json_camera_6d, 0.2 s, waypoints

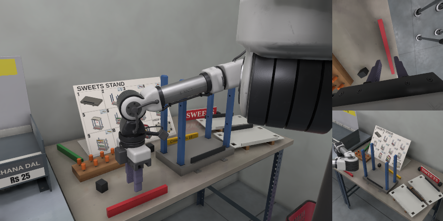R -88 199 633, -1 95 31, 56 27 -79, 36. Base. Camera 457, 1 -95 -31
{"arm": {"position": [-0.088, 0.199, 0.633], "rotation": [0.829, -0.164, 0.535, 0.559, 0.266, -0.785], "gripper": 0.036}, "base": [0.000, 0.000, 0.000]}

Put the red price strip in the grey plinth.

{"arm": {"position": [-0.090, 0.205, 0.631], "rotation": [0.830, -0.158, 0.534, 0.557, 0.269, -0.786], "gripper": 0.036}, "base": [0.000, 0.000, 0.000]}
